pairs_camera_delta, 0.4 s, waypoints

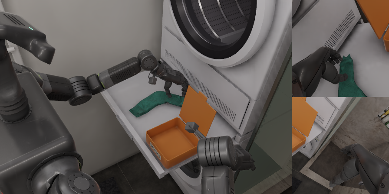R 232 213 833, -1 71 70, 82 -39 41, 96, tips 15 -12 123, 21 106 124, 4 106 125, -13 107 122, -28 104 102. L 137 -12 1273, 15 71 69, -99 10 11, 44, tips 15 -16 125, 21 -75 126, 4 -75 126, -13 -76 121, -27 -77 110. Base. Camera 932, 1 -71 -70

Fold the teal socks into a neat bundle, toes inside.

R: position x=+0 y=+0 z=+0 | L: position x=-59 y=-13 z=+3 rotation rx=+0.1 ry=-7.0 rz=+6.3 grip=-2 thumb thumb_x=+0 thumb_y=-2 thumb_z=+0 index index_x=+0 index_y=+0 index_z=+0 middle middle_x=+0 middle_y=+0 middle_z=+0 ring ring_x=+0 ring_y=+0 ring_z=+0 little little_x=+0 little_y=+0 little_z=+0 | base forward=+0 left=+0 turn_left=+0.0
